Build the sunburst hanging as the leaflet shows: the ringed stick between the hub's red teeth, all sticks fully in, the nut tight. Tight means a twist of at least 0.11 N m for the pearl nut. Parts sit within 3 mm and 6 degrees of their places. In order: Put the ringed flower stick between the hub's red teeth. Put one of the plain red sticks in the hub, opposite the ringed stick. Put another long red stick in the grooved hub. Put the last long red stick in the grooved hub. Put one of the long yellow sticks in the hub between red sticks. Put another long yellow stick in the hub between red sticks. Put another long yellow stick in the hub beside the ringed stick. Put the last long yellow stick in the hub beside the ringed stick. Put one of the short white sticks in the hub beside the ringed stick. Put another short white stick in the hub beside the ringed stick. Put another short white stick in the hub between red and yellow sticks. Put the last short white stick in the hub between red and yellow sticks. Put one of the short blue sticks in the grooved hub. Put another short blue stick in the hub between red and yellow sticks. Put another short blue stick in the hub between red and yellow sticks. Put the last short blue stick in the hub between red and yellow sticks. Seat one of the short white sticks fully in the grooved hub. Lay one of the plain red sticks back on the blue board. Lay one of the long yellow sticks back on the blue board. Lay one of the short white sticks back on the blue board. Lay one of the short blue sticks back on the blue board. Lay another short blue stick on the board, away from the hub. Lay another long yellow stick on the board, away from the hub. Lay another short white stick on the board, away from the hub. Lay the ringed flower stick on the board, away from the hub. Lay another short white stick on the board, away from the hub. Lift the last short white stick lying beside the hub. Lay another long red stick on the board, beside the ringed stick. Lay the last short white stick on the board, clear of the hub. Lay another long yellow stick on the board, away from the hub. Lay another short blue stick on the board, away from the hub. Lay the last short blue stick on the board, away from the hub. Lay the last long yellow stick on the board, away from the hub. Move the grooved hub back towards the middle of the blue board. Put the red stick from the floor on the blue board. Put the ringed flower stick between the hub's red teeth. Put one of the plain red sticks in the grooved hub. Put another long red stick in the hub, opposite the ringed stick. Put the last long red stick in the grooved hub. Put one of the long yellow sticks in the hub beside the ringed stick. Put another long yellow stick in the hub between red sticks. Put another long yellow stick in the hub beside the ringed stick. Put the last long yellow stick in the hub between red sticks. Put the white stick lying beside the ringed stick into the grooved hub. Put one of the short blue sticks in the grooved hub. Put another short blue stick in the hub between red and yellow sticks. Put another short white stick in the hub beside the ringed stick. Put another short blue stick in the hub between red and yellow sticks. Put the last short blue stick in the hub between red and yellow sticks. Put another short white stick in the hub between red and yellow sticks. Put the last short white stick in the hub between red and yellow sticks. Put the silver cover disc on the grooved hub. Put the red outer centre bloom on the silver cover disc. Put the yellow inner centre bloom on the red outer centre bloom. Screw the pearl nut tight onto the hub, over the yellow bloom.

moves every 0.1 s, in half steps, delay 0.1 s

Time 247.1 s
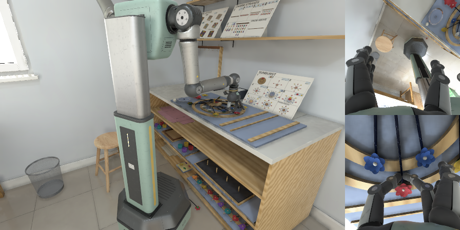C522 R608618552510599505587489549000t500489644i523581644m500507646r477585642e529563495 L447498639500600500584500446126t500576645i523426647m500426647r477426647e378424609

Ri500498501
hold
hold
hold
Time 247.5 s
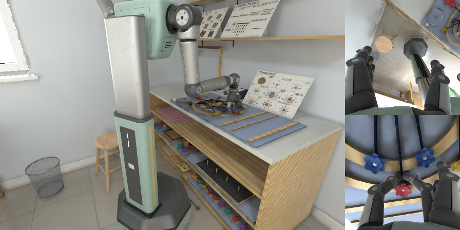C522 R608618552510599505587489549000t500489644i523579645m500507646r477584643e529563495 L447498639500600500584500446126t500576645i523426647m500426647r477426647e378424610

hold
R501490497
R501482497
R499472498
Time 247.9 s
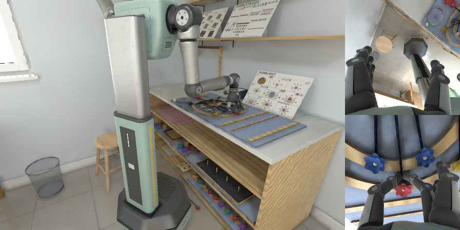C522 R608617552510599505587489549000t500489644i523579645m500507646r477584643e529563495 L447498639500600500584500446126t500576645i523426647m500426647r477426647e378424610

R502466495
R510466479
R518468460
R528476432
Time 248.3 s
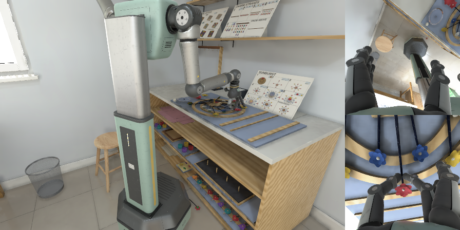C522 R609610549510599505587489549000t500489644i523579645m500507646r477584643e529563494 L446498639500600500584500446126t500576645i523426647m500426647r477426647e378424610

R539484406
R545492391
R549498385
R551500384
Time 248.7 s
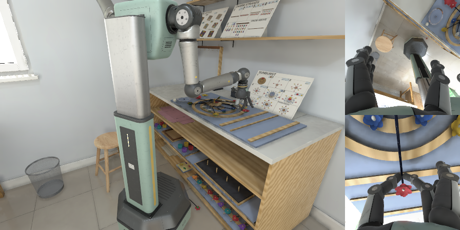C522 R618607528510599506586489549000t500489644i523579645m500507646r477584643e529563494 L446498639500600500584500446126t500576645i523426647m500426647r477426647e378424609

R551500384
R550506382
R548514383
R542522398
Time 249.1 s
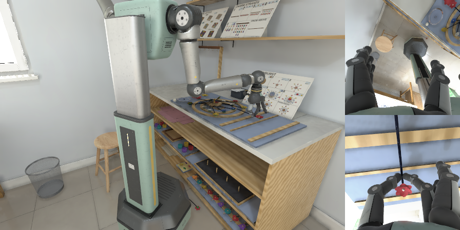C522 R630609503510599506587489549000t500489644i523579645m500507646r477584643e535562495 L447498639500600500584500446126t500576645i523426647m500426647r477426647e378424610

R535524419
R524522445
R511514469
R503506487
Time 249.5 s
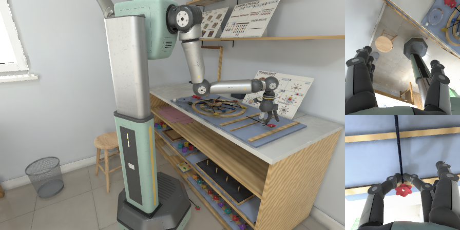C522 R636614488510599506587489549000t500489644i523579645m500507646r477584643e541561494 L447498639500600500584500446126t500576645i523426647m500426647r477426647e378424610

hold
hold
hold
R499500498499500498500
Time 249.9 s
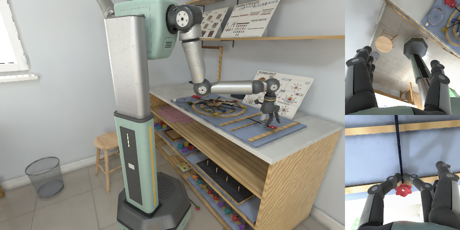C522 R637614487510599505587489549000t500489644i523579645m500507646r477584643e541561493 L447498639500600500584500446126t500576645i523426647m500426647r477426647e378424610

hold
hold
hold
hold
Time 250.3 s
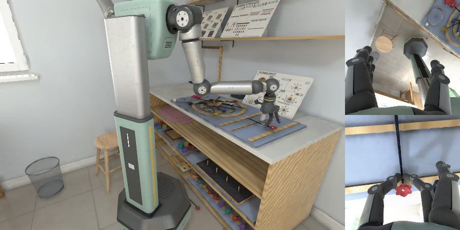C522 R637615487511599505586488549000t500489644i523579645m500507646r477584643e540561493 L447498639500600500584500446126t500576645i523426647m500426647r477426647e378424610

hold
hold
hold
hold
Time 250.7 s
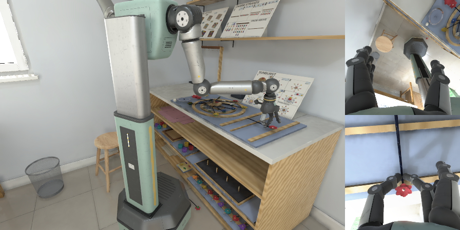C522 R637615487511599505586488549000t500489644i523579645m500507646r477584643e540561493 L447498639500600500584500446126t500576645i523426647m500426647r477426647e378424610

hold
hold
hold
hold
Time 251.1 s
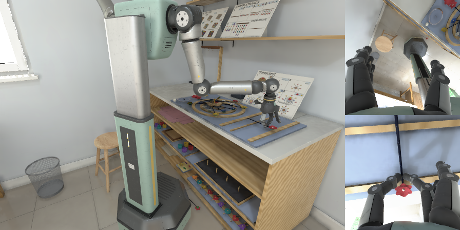C522 R637615487511599505586488549000t500489644i523579645m500507646r477584643e540561493 L447498639500600500584500446126t500576645i523426647m500426647r477426647e378424610

hold
hold
hold
R499504498
